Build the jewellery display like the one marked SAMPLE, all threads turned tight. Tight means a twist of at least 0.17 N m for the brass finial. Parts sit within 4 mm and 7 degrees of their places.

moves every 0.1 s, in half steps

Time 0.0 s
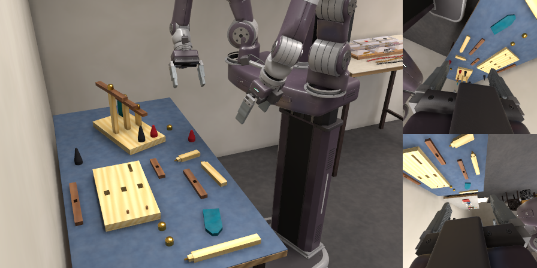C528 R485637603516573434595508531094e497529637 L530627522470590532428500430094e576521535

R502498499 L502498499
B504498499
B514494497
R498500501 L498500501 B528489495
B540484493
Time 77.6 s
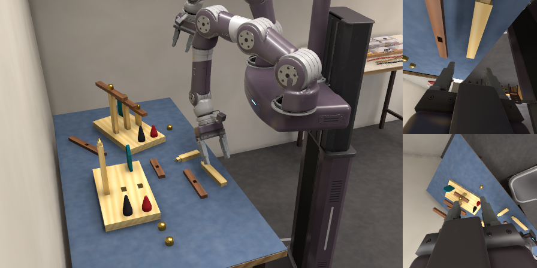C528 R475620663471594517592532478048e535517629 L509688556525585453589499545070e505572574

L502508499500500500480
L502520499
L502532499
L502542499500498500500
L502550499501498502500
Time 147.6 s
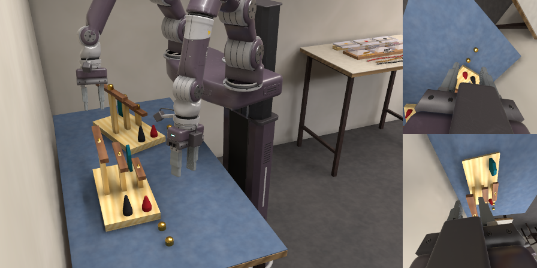C528 R406639567499597475595509530040e441531616 L479659490493599487432486429050e498543522

R471474608510504513500 L455598517513512494500
R473476608510504513500 L457596516511512495500
R473476608512502512500 L458596513511510495500
R472476610513504514500 L463588511511510495500
R472476610511504515500 L471576509506508495500
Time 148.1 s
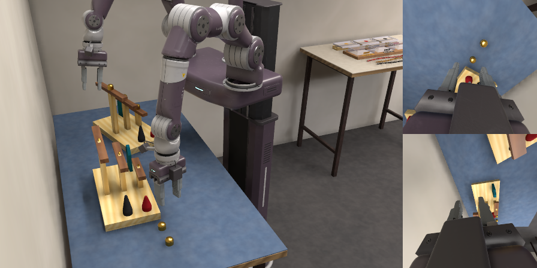C528 R399633592488598482595516528040e445525627 L469682492498600497425497434050e487561515

R474474609510504513500 L481558507504506498500
R472474610512504512500 L489540505502504499500
R471474608512504512500 L495524503
R471474608510504513500 L498512501500500500500
R471474608510504513500
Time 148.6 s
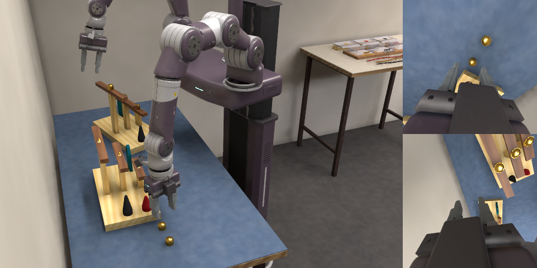C528 R391626622476597491593526526040e453520641 L465693493500600500423500436050e483571513

R471474608513504514500
R475476602512504512500 L501498502
R478478590510504511500
R482482570508502507500
R489488547505502506500
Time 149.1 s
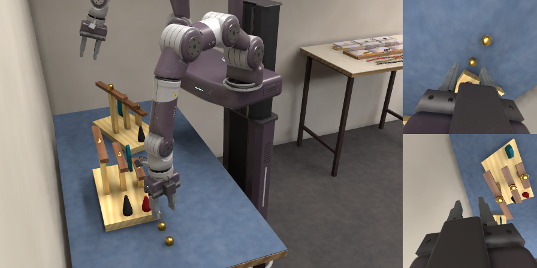C528 R386621643468595498591532526040e455519646 L465693493500600500423500436050e483571513

R496492529504502505500
R500496513
hold
hold
L498510501
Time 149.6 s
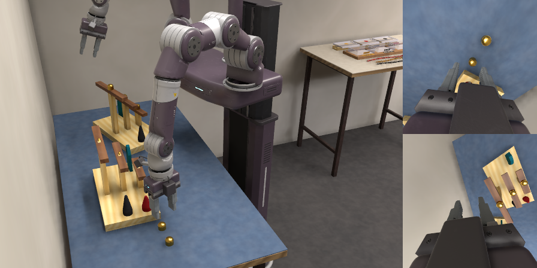C528 R385620646466594500591533526040e456519646 L465693493500600500423500436050e483571513

L496522500
L493536499
L492544497
L495546498
L495540498501500502500
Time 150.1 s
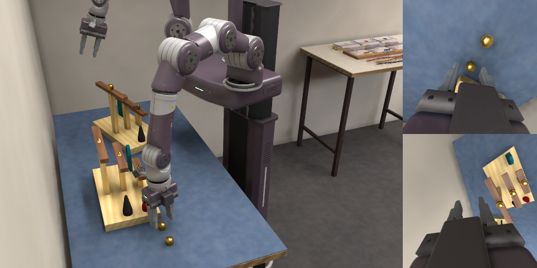C528 R385620646466594500591533526040e456519646 L463702493500600500423500436050e480581512

L498526501
L501512502
L501504502
hold
hold
L502498499
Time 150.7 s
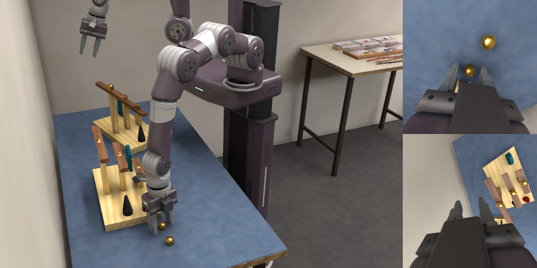C528 R385620646466594500591533526040e456519646 L463707493500600500423500436050e480585511

hold
hold
hold
L501498502500500500460
L501498502500500500460
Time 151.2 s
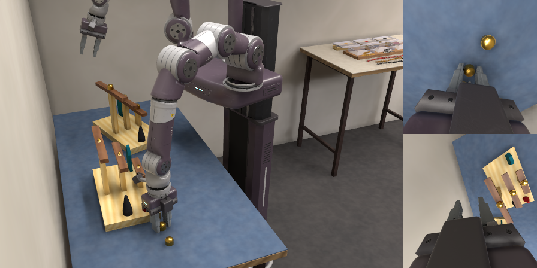C528 R385620646466594500591533526040e456519646 L463707493500600500423500436024e480585511

L501498502500500500470
hold
L503494501
L503486501
L499470503
L495450504500498500500
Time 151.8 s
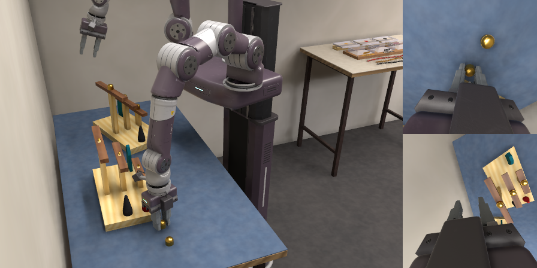C528 R385620646466594500591533526040e456519646 L463704493500600500423500436024e480582512

L489426510500494500500
L481408516500490500500
L473398524500488500500
L465394530502486499500
L460394532502482499500
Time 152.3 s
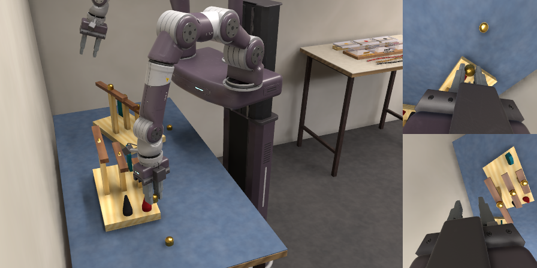C528 R385620646466594500591533526040e456519646 L457680498499600500429499430024e480562520

L459396535502480499500
L455400536500480500500
L452404540500478500500
L447406543502476499500
L444410546502474499500
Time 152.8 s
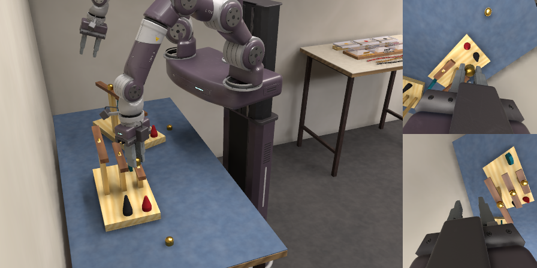C528 R385620646466594500591533526040e456519646 L445655508499600500444499417024e481545534

L437420549502472499500
L431434555500470500500
L428452558500468500500
L426472559500466500500
L434492553500470500500
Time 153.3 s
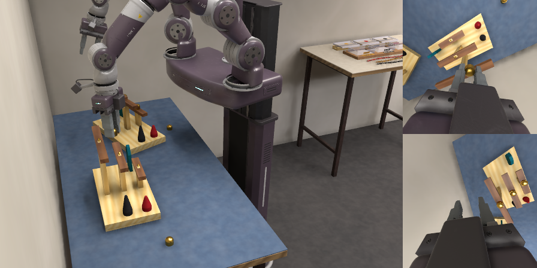C528 R385620646466594500591533526040e456519646 L427640522500600500469500405024e477541545

L451510541500476500500
L468520526499484503500
L485524511
L499520503501498502500
L503512501
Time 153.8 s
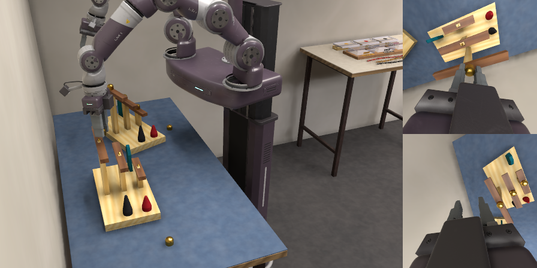C528 R385621646466594500591533526040e456519646 L419644529500600500481500402024e471546547

L504506498
hold
hold
L503498501
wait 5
L504498498
hold
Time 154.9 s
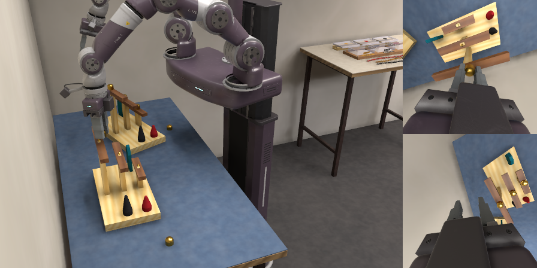C528 R385621646466594500591533526040e456519646 L419645528500600500481500402024e471547547

L504498498
hold
hold
L497500504
L492502506
L487504506501500502500
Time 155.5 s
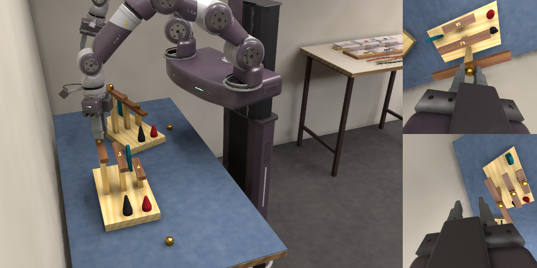C528 R385621646466594500591533526040e456519646 L417646529500600500481500402024e470547547

L486504507
L492502506
L497502504
hold
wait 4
L502498499
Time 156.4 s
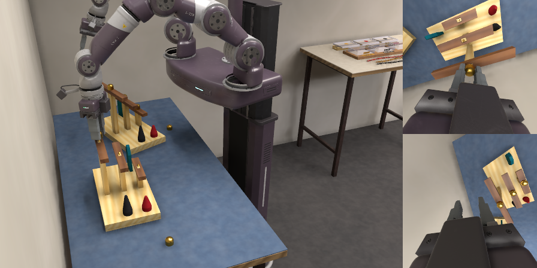C528 R385621646466594500591533526040e456519646 L415647530499600500481500402024e469549548

L502500499501500502500
L502504499
L503506501
L503508501
L503508501
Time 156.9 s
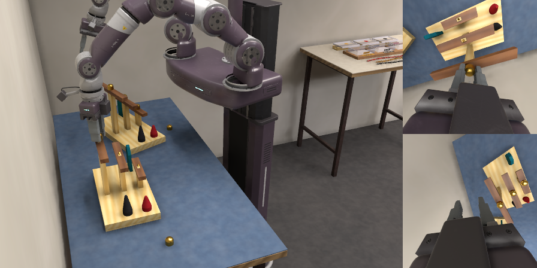C528 R385621646466594500591533526040e456519646 L415649530499600501481501402024e468550547

L503508501
L503508501
L502510499
L502498499
hold
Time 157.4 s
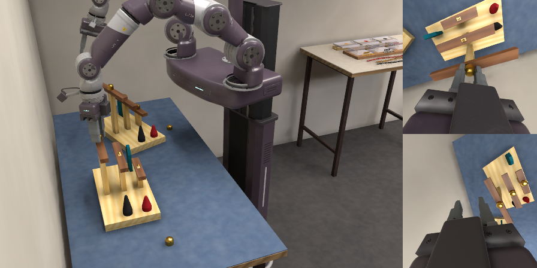C528 R385621646466594500591533526040e455519646 L415649530499600501481500402024e468551547

hold
L504498500
hold
hold
hold
hold
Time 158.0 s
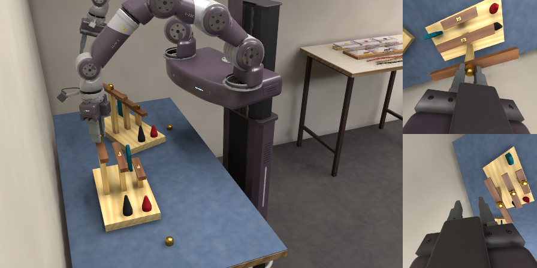C528 R385621646466594500591533526040e456519646 L415649530499600501481500402024e468550547

L503498501500548500500
L503498501500598500500
L503498501498618501500
L502498499498620501500
L502498499498620501500
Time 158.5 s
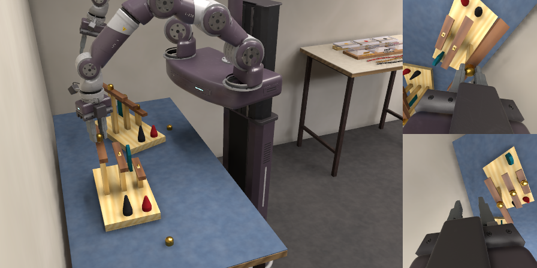C528 R385621646466594500591533526040e456519646 L415649530499600501418499443024e468550547

L502498499498620501500
L502498499499620503500
L502498499501620502500
L502498499500620500500
L502498499498620501500
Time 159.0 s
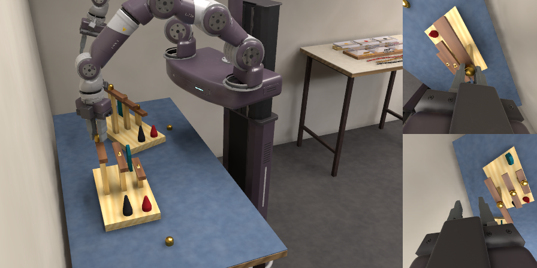C528 R385621646466594500591533526040e456519646 L415649530499600501412499547024e468551547

L502498499499620503500
L503498501499620503500
L503498501498620501500
L502498499498622501500
L502498499500620500500
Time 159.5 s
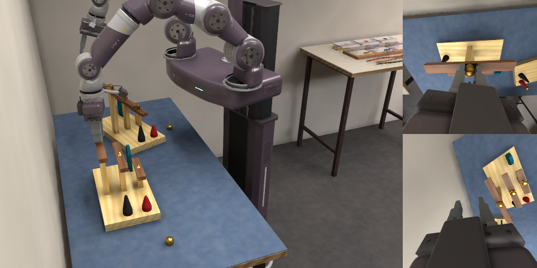C528 R385621646466594500591533526040e456519646 L415649530499600501503499600024e468550547

L502498499498620501500
L504498498498620501500
L504498498498620501500
L502498499498620501500
L502498499498620501500
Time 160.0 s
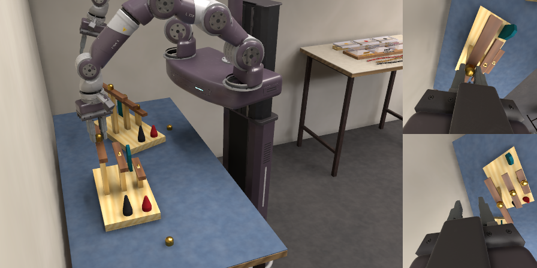C528 R385621646466594500591533526040e456519646 L415649530499600501590500544024e468551547

L502498499496620502500
L503498501499620503500
L503498501499622503500
L502498499499612503500
L502498499501572502500
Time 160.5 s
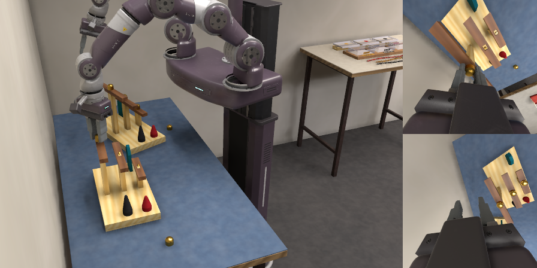C528 R385621646466594500591533526040e456519646 L415649530499600500581501441024e468551548

L502498499501528502500
hold
hold
L501498502500500500510
hold
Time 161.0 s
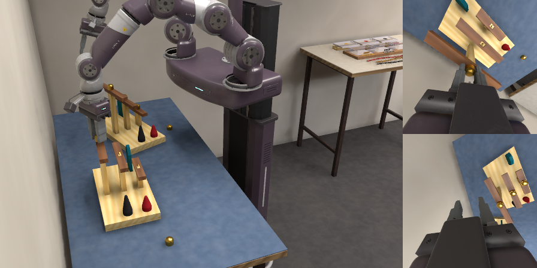C528 R385621646466594500591533526040e456519646 L415649530499600501573501432028e468551547

hold
hold
L504498498500492500500
L504498498500452500500
L503498501500408500500
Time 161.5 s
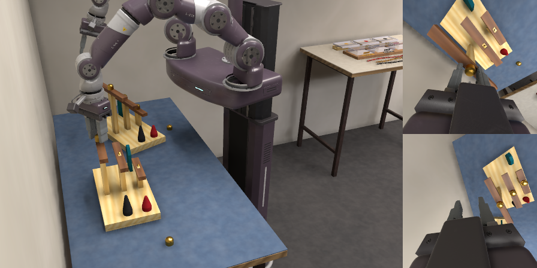C528 R385621646466594500591533526040e456519646 L415649530499600500587501450034e468551547

L503498501502384499500
L503498501502380499500
L504500498500380500500
L504498500500380500500
L503498501500380500500
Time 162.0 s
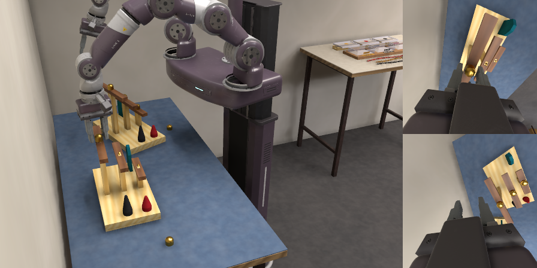C528 R385621646466594500591533526040e456519646 L415649530499600501584501554034e468551547

L503498501500380500500
L502498499502380499500
L502498499502380499500
L502498499500378500500
L504498500500380500500
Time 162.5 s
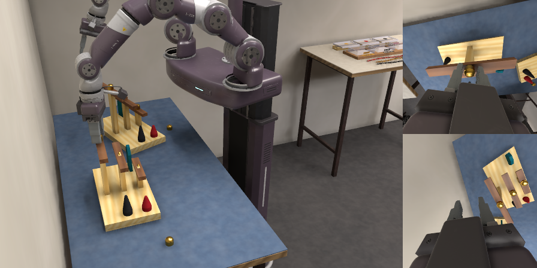C528 R384621646466594500591533526040e456519646 L415649530499600500490500599034e468551548

L504498500501380502500
L503498501503380501500
L503498501502380499500
L502498499502380499500
L502498499500380500500
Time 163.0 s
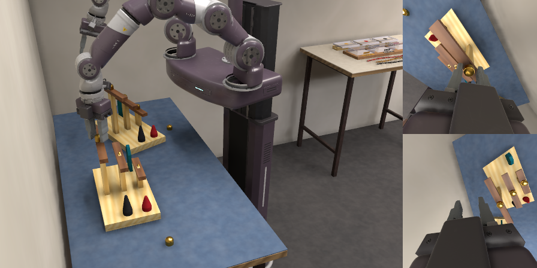C528 R385621646466594500591533526040e456519646 L415649530499600501407499536034e468551547

L503498501500380500500
L503498501500380500500
L503498501500380500500
L502498499500380500500
L502498499501388502500
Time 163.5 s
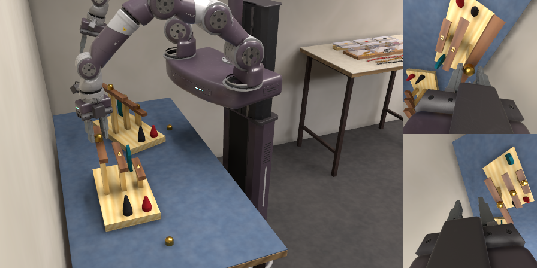C528 R385621646466594500591533526040e456519646 L415649530499600500425500434034e468551548

L504498498501428502500
L504498500500472500500
L503498501
hold
L502498499500510500466
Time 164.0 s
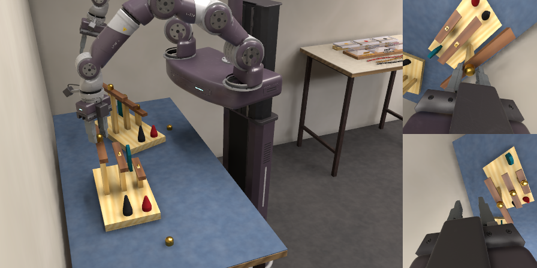C528 R385621646466594500591533526040e456519646 L415649530499600500441500420032e468551548

L502498499501550502500
L502498499501592502500
L503498501498614501500
L502498499498620501500
L502498499498622501500
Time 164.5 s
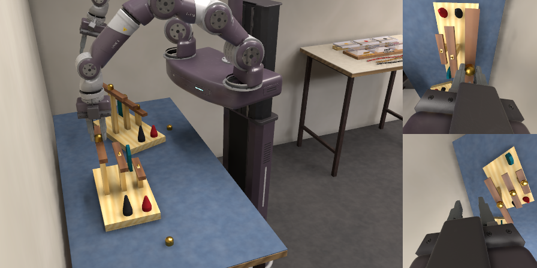C528 R385621646466594500591533526040e456519646 L415649530499600501400499495025e469551548

L502498499498622501500
L502498499501620502500
L502498499501620502500
L503498501498620501500
L503498501498620501500
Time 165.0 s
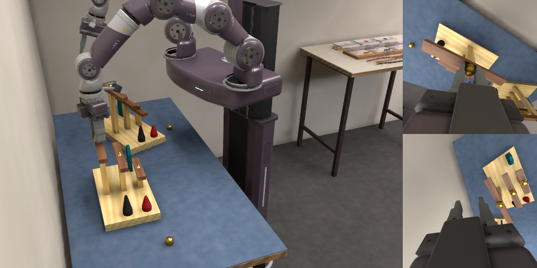C528 R385621646466594500591533526040e456519646 L415649530499600501450499587025e469551548

L503498501500620500500
L502498499500620500500
L502498499499622503500
L504498498499622503500
L504498500498622501500
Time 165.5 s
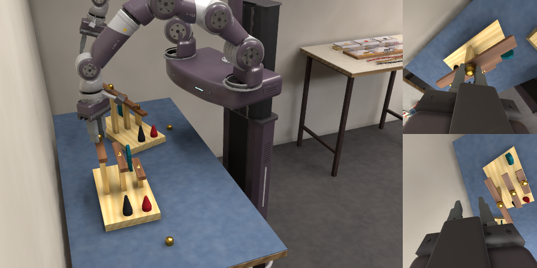C528 R385621646466594500591533526040e456519646 L415649530499600501555500583025e469551547

Re500502500 L502498499498620501500e496494500
L502498499498620501500
L502498499498620501500
L502498499499620503500
L502498499499620503500
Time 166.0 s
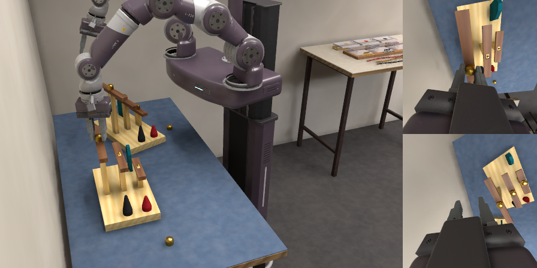C528 R385621646466594500591533526040e456519646 L415649530499600501599501489025e468551547

L502498499499620503500
L503498501499612503500
L503498501499572503500
L502498499501528502500
hold
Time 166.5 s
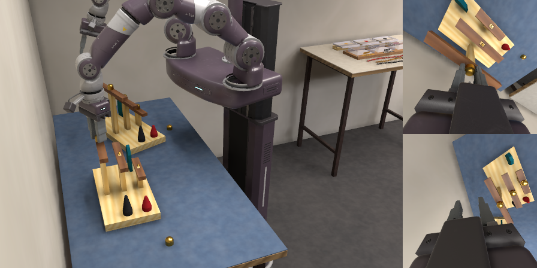C528 R385621646466594500591533526040e456519646 L415649530499600501572501431024e468550547

hold
L501498502500450500510
L501498502500402500500
L503498501500382500500
L504498500501380502500
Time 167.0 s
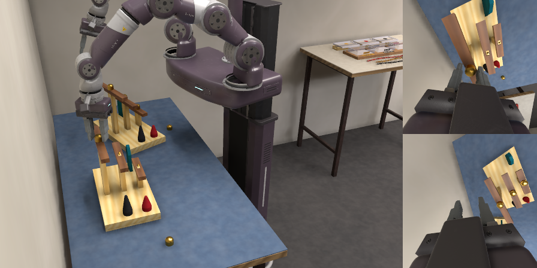C528 R385621646466594500591533526040e456519646 L415649530499600500600501491034e468551547

L503498501501380502500
L502498499502380499500
L502498499502380499500
L502498499502380499500
L503498501500380500500
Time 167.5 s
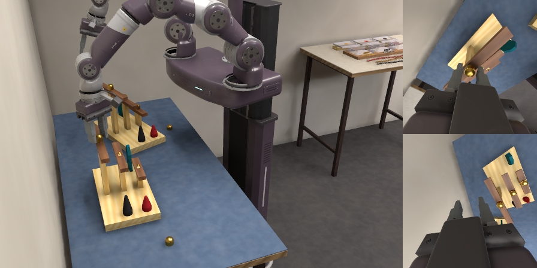C528 R384621646466594500591533526040e456519646 L415649530499600501553500585034e468550547

L504498500500380500500
L504498500502380499500
L502498499502380499500
L502500499502378499500
L503500501500380500500
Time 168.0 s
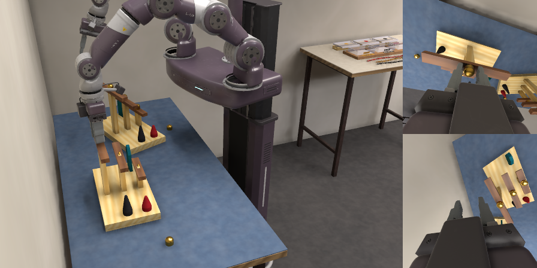C528 R385621646466594500591533526040e456519646 L415649530499600501449499586034e468551547

L503498501500380500500
L503498501500380500500
L504498500502380499500
L504498500503380501500
L502498499501380502500
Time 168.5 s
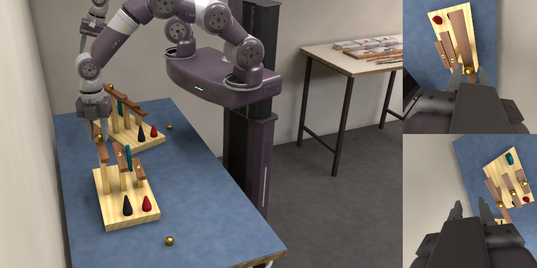C528 R385621646466594500591533526040e456519646 L415649530498600501400499493034e468551547

L502498499500380500500
L502498499500380500500
L503498501500388500500
L503498501500428500500
L503498501500472500500
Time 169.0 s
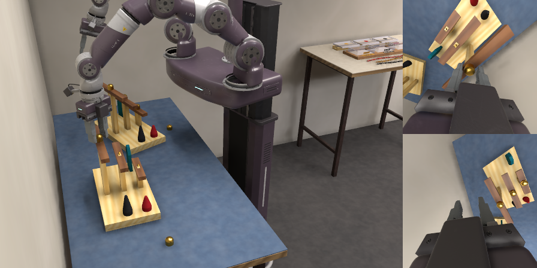C528 R385621646466594500591533526040e456519646 L415649530499600500440500420034e468551548

hold
hold
L504500498500550500466
L504500498500600500500
L502498499500620500500
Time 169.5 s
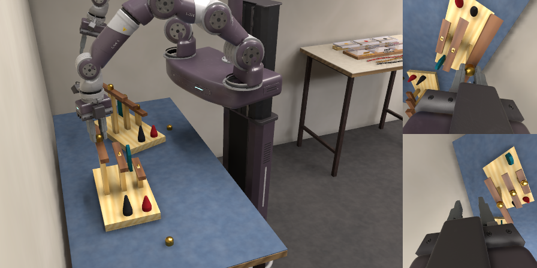C528 R385621646466594500591533526040e456519646 L415649530499600501411499454024e468551547

L503498501501620502500
L503498501501620502500
L502498499498620501500
L502498499498622501500
L502498499498620501500
